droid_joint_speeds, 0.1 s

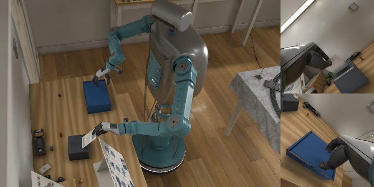R joints 59 31 -77 121 25 -96 83, 431 -91 139, -3 1 -100, 100 -8 -3, 51, tips 15 14 125, 21 80 125, 4 80 125. L joints 59 63 -97 103 -57 -50 132, 556 293 149, 76 -10 -64, -64 9 -77, 0, tips 15 -43 124, 16 -54 125, 6 -45 65. Torso joints 359. Base. Camera 689 1256 1453, -25 -66 -71, -95 29 7

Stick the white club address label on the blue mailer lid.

[0.00, -0.01, 0.00, 0.00, 0.00, -0.01, 0.00, 0.47, 0.000, 0.000, 0.000, 0.000, 0.000, 0.000, 0.000, 0.000, 0.000, 0.09, 0.16, 0.09, 0.25, 0.22, 0.08, -0.22, 1.00, 0.000, 0.000, 0.000, 0.000, 0.000, 0.000, 0.000, 0.000, 0.000, 0.001, 0.000, 0.000, 0.00]
